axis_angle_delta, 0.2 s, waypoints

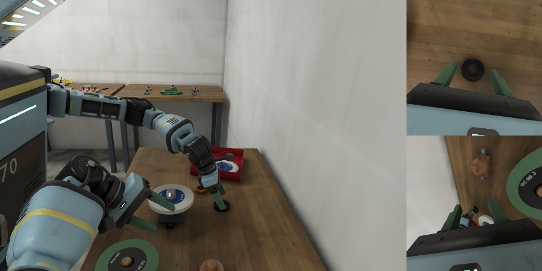R 440 -78 166, 74 19 -65, -62 -17 -76, 59. L 627 169 38, 43 -6 -90, -13 -99 0, 76. Camera 499 -568 572, 7 93 -37, 100 -6 3

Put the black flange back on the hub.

right position: 0.0 0.0 0.0; rotation: 0.24 -0.89 -0.39 0.1
left position: 0.0 0.0 -0.1; rotation: 0.24 -0.58 -0.78 0.1
